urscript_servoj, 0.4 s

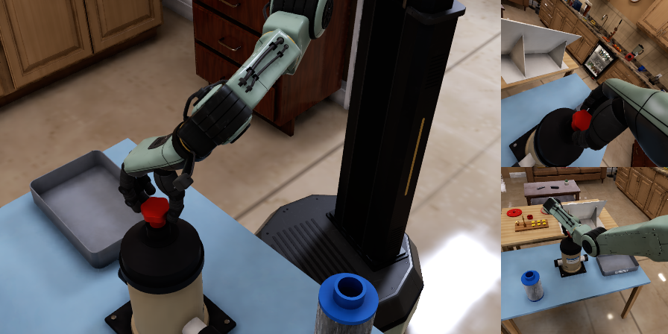R joints -39 45 52 -37 -97 89, 676 328 346, 1 0 -100, 59 -81 0, 46, tips 19 23 149, 27 88 150, 5 88 150, -16 89 146. Torso joints 842. Camera 904 1093 1155, -35 -65 -67, -88 47 1
servoj([-0.6872, 0.7769, 0.9092, -0.6514, -1.6937, 1.5520])
rq_move(154)
set_thumb([0.019, 0.023, 0.149])
set_index([0.027, 0.088, 0.150])
set_middle([0.005, 0.088, 0.150])
set_ring([-0.016, 0.089, 0.146])
set_torso([0.842])

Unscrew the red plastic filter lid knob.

servoj([-0.6876, 0.7700, 0.9283, -0.6501, -1.6997, 1.5271])
rq_move(196)
set_thumb([0.022, 0.050, 0.142])
set_index([0.027, 0.072, 0.147])
set_middle([0.005, 0.080, 0.148])
set_ring([-0.016, 0.081, 0.146])
